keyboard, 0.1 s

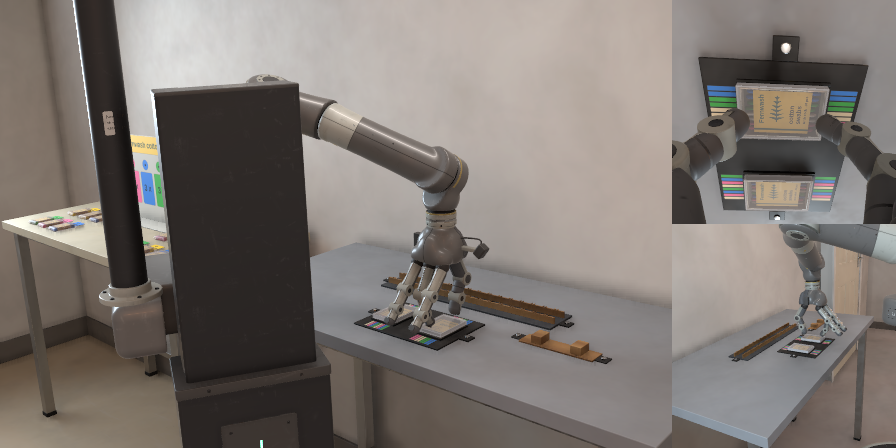R 184 532 1373, -1 100 -1, -71 -2 -70, 58, tips 0 -43 176, 30 122 160, 0 39 178, -30 122 159. Base. Camera 580, -1 24 97, 100 5 0

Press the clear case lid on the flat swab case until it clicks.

> x10 thumb 0 1 0
